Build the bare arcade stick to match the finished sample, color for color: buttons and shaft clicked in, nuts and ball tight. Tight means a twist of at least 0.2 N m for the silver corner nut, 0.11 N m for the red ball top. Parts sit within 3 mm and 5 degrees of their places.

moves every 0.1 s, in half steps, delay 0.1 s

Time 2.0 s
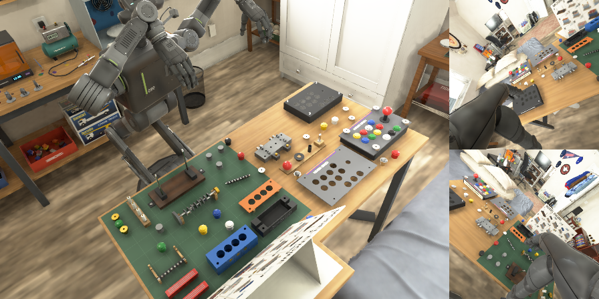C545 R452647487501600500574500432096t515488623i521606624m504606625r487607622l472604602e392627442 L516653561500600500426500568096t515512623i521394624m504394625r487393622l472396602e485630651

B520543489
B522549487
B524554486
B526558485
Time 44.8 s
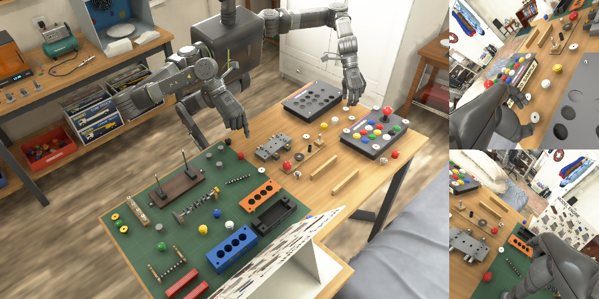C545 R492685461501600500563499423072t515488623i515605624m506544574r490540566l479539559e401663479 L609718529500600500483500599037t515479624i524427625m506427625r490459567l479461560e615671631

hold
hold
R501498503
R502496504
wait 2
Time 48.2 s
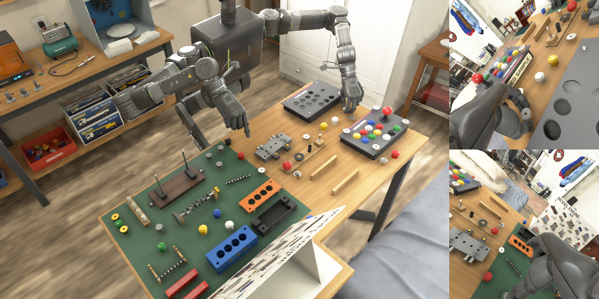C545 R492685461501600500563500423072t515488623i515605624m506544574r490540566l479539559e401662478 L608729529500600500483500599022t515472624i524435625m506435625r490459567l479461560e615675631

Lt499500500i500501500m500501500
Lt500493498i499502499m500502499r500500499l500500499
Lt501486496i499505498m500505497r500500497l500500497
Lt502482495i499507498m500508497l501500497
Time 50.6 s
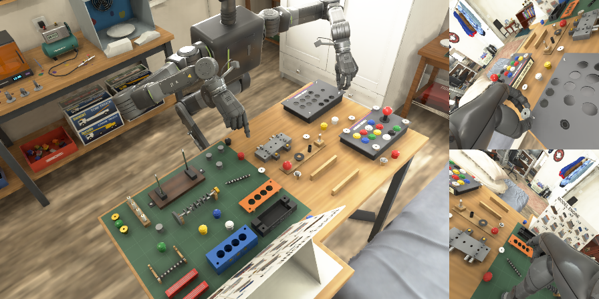C545 R492685461501600500563499423072t515488623i515605624m506544574r490540566l479539559e401662478 L604711546500600500483500599017t515469624i524437625m505437625r490457556l478458551e610668648

hold
L501508503
L499518504
L498522506
L498516503
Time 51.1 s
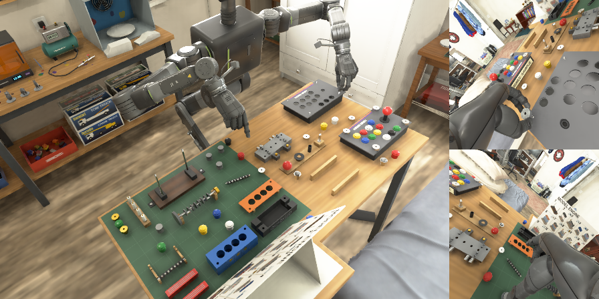C545 R492685461501600500563499423072t515488623i515605624m506544574r490540566l479539559e401662478 L605713546500600500483500599017t515469624i524437625m505437625r490457556l478458551e610669648

L499512502
L500508500
L500506500
L500504500501506498500
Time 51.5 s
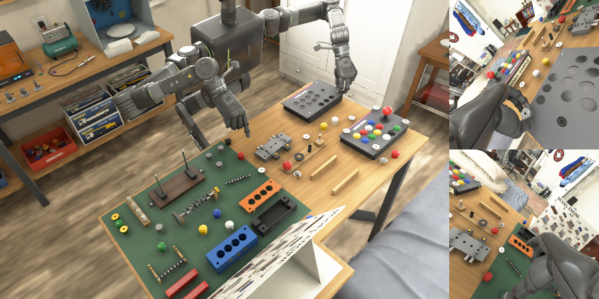C545 R492685461501600500563499423072t515488623i515605624m506544574r490540566l479539559e401662478 L604716546500600500483500599016t515469624i524437625m505437625r490457556l478458551e610669648

L499502502501534498500
L499500502500564500500e503494492
L500500500500582500500
L500500500500580500500
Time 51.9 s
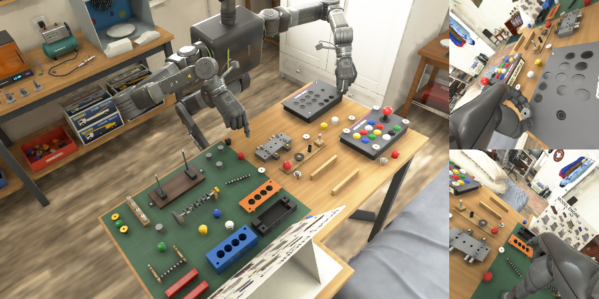C545 R492685461501600500563499423072t515488623i515605624m506544574r490540566l479539559e401662478 L604717546500600500505500600016t515469624i524437625m505437625r490457556l478458551e610669648

L499500502499552502500
L499500502499522502500
hold
hold
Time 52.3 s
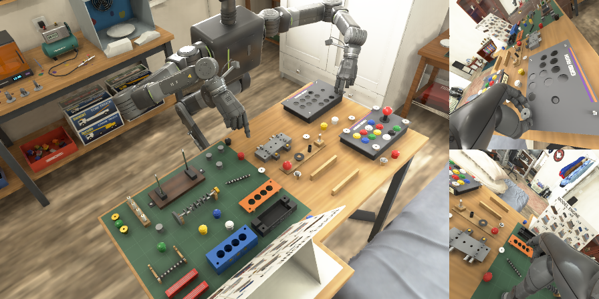C545 R492685461501600500563500423072t515488623i515605624m506544574r490540566l479539559e401662478 L604717546499600500542501591016t515469624i524438625m505437625r490457556l478458551e611670644

Lt500488497i499506498m501506497
Lt500496499i500502499m500502499
Lt500501500i500499500m500499500
Lt500501500i500498500
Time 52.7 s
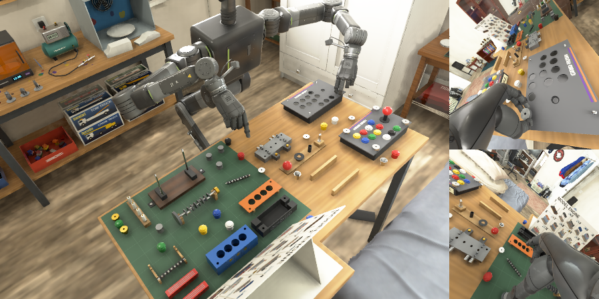C545 R492685461501600500563500423072t515488623i515605624m506544574r490540566l479539559e401662478 L604717546499600500542501591017t515470624i524438625m506437625r490457556l478458551e611670644

Lt500501500i500498500m500498500
Lt500502500i500498500m500498500
Lt500505500i500494500m500494500r500501501l500501501
Lt500505500r500501504l500501504
Ll500501503
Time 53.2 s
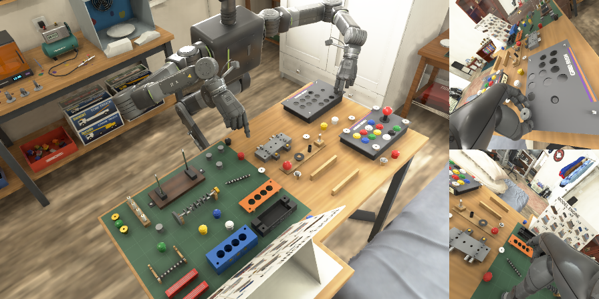C545 R492685461501600500563500423072t515488623i515605624m506544574r490540566l479539559e401662478 L604717546499600500542500591027t515475624i524432625m505432625r490458557l478459552e611670644

Lm501499500r500501507l501502503
L500494500r500501505l501502503
L498484499501500498500r500501505l501501503
L494472494501498498500r500500502
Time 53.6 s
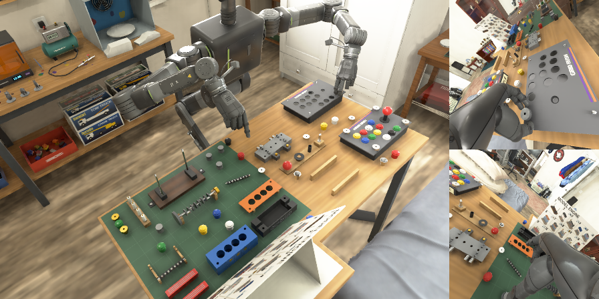C545 R492685461501600500563500423072t515488623i515605624m506544574r490540566l479539559e401662478 L604716546500600500542500591032t515477624i524430625m506430625r490460564l479461557e611670644

L479468477500494500500l500500502
L464474457500490500500
L448482437500490500500
L439486422500488500500e519494424
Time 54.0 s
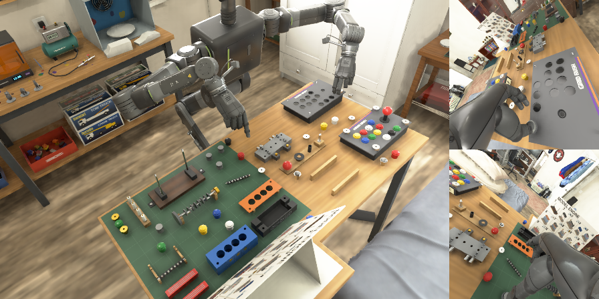C545 R492685461501600500563499423072t515488623i515605624m506544574r490540566l479539559e401662478 L600711540500600500538500593032t515477624i524430625m506430625r490460566l478462559e613669640

L432490417500488500500
L432492417498488499500
L434498418498488499500
L434500418498488499500
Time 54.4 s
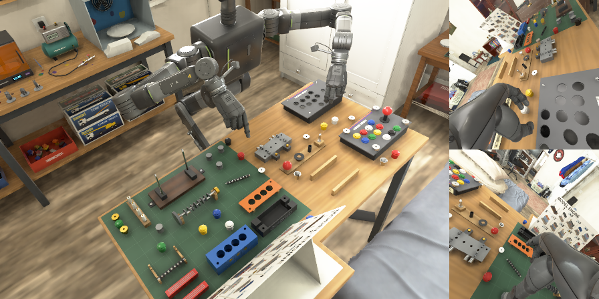C545 R492685461500600500563500423072t515488623i515605624m506544574r490540566l479539559e401662478 L586710523500600501530499595032t515477624i524430625m506430625r490460566l478461559e616668622

L433504420500490500500e495496399
L433508420500490500500e488496399
L436512419498488499500e481500399
L436516422497488501500e475506404
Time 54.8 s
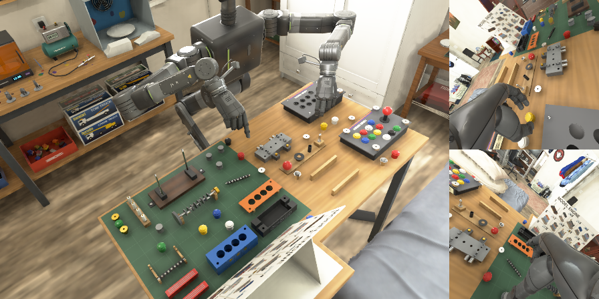C545 R492685461500600500563500423072t515488623i515605624m506544574r490540566l479539559e401663478 L573711506500600501523499597032t515477624i524430625m506430625r490460566l478461559e615668601

L443522431497488501500
L452526442498488499500
L465524458498488499500
L479520474498488499500
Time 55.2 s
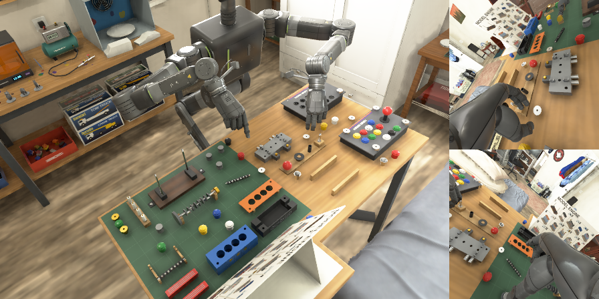C545 R492685461501600500563500423072t515488623i515605624m506544574r490540566l479539559e401662478 L562716492500600501514499599032t515477624i524430625m506430625r490460566l478461559e610670584

L491510492
L497504501
hold
hold
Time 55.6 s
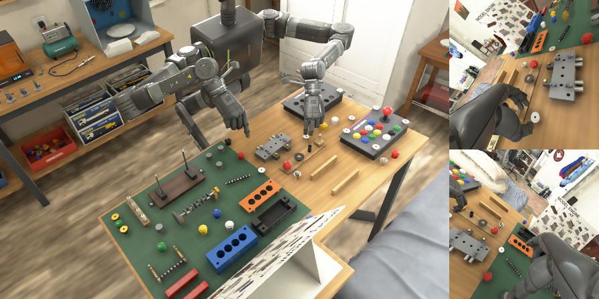C545 R492685461501600500563500423072t515488623i515605624m506544574r490540566l479539559e401662478 L560719490501600500510500600032t515477624i524430625m506430625r490460566l478461559e607671579

hold
L499508502
L499518502499500502500
L498530503
L501534503
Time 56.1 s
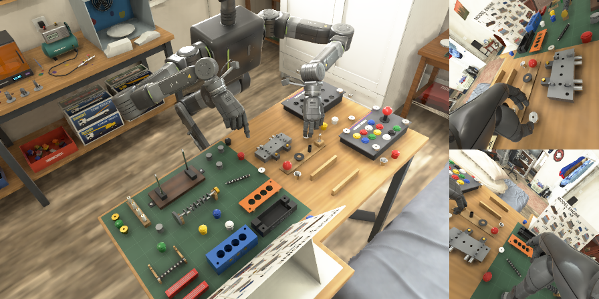C545 R492685461501600500563500423072t515488623i515605624m506544574r490540566l479539559e401662478 L559721490500600500510500599032t515477624i524430625m506430625r490460566l478461559e607673579

L501534503
L501526503
L499518504
L501508503
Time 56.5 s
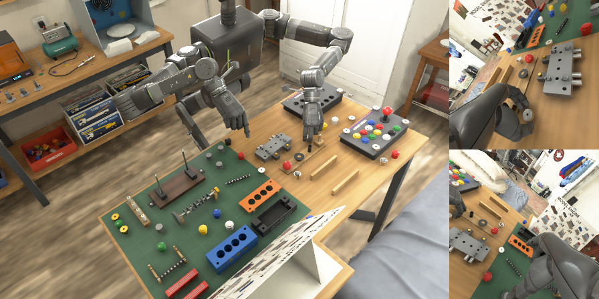C545 R492685461501600500563500423072t515488623i515605624m506544574r490540566l479539559e401662478 L560728490500600500510500599032t515477624i524430625m506430625r490460566l478461559e607677580

hold
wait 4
L499498504
hold
hold
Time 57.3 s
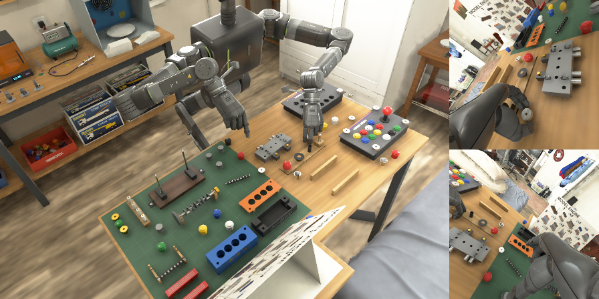C545 R492685461501600500563500423072t515488623i515605624m506544574r490540566l479539559e401662478 L560729490500600500510500600032t515477624i524430625m506430625r490460566l478461559e607678580

hold
Lt500496500i500504500m500505500
hold
Lt500496500i500504500m500505500
Lt500496500i500504500m500505500
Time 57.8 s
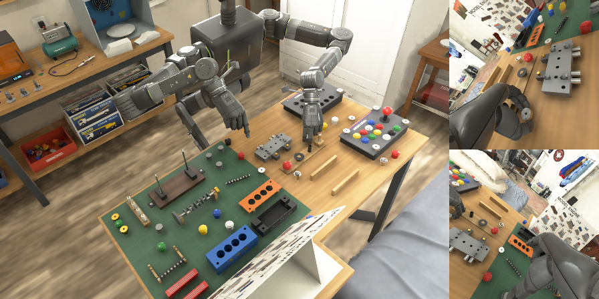C545 R492685461501600500563500423072t515488623i515605624m506544574r490540566l479539559e401662478 L560729490500600500510500600025t515473624i524433625m506434625r490460566l478461559e607678580

Li500504500m500505500
Lt500496500i500504500m500505500
Lt500501500i500504500m500500499
Lt500497499i499501500m500502499
